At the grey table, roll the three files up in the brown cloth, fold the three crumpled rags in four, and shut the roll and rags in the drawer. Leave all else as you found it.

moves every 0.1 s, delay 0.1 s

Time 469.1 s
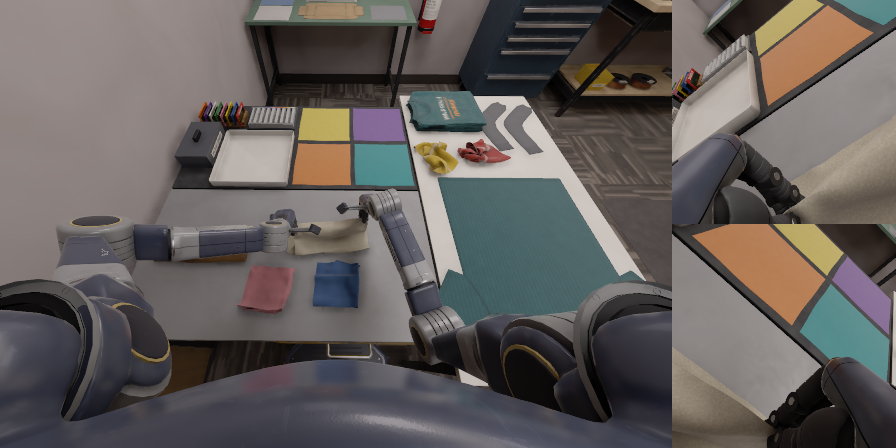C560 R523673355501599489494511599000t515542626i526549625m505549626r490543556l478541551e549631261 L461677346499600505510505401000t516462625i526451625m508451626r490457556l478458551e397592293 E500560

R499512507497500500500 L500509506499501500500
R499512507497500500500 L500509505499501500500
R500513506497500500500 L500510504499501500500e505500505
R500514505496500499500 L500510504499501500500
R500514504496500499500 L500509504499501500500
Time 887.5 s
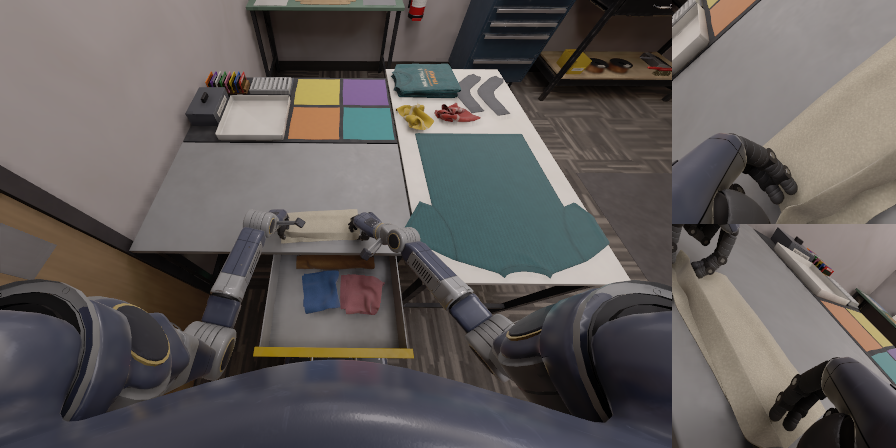C560 R517689349486598516443479579022t515529624i524565626m506565625r490540564l478539559e576627254 L451689351501600490501490400028t515475624i524432625m506432625r490459564l479461559e434631253 E500560

R501500498498500498500 L500500495504501500500r500501501
R503500498498500497500 L500499496503501500500r500501501
R502500496498500497500 L499500495502501501500
R502499496498500498500 L499500495502501500500
R503499496498500498500 L499499495
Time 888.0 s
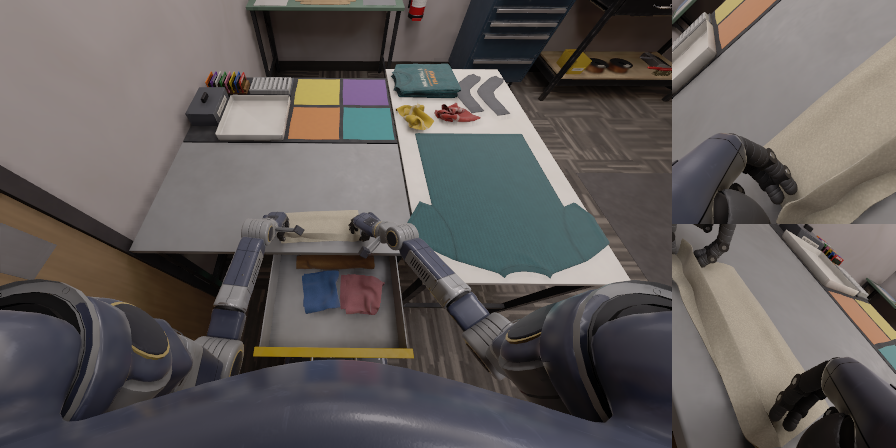C560 R518689348491599511442486580021t515529624i524565626m506565625r490540566l478539560e575628255 L450689349500600497499497400028t515475624i524432625m506432625r490460566l479461559e439632247 E500560

R503500496498500498500 L499500495501501500500
R503500495498500498500 L499500495
R503500496498500498500 L499500495501501500500
R502500496498500498500 L499500495
R502499496499500498500 L499499495501501500500
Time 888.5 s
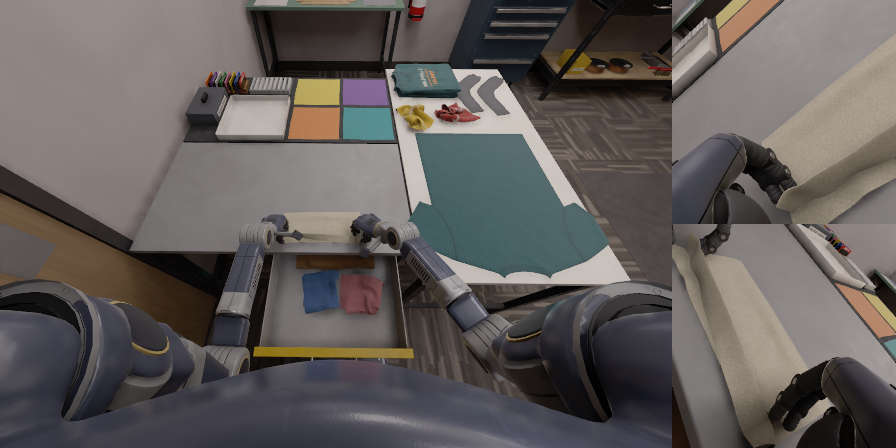C560 R520689346494600507442491581021t515529624i524565626m506565625r490540566l478539560e575628254 L450689347500600499497499400028t515475624i524432625m506432625r490460566l479461559e442632244 E500560

R502499496499500499500 L499499495
R501500496499500499500
L500500498
R500500499
hold
